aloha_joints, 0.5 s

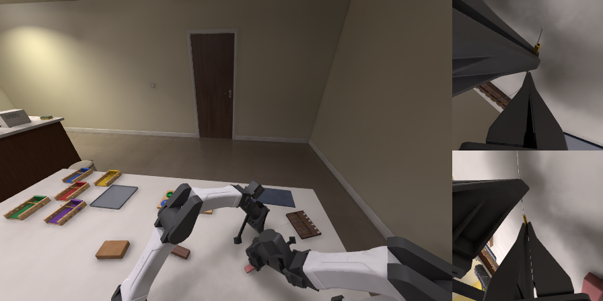R joints 50 -15 161 -17 99 -80, 314 -103 35, 61 49 -62, -52 -35 -78, 3. L joints 48 40 77 33 66 9, 345 -128 28, 0 -60 -80, 71 56 -42, 0. Camera -69 5 672, 87 5 -48, 5 -100 0
[0.836, 0.703, 1.342, 0.584, 1.153, 0.153, 0.00, 0.875, -0.268, 2.818, -0.295, 1.725, -1.392, 0.04]

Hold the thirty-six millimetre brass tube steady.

[0.836, 0.703, 1.342, 0.588, 1.153, 0.153, 0.24, 0.875, -0.268, 2.818, -0.295, 1.725, -1.392, 0.02]
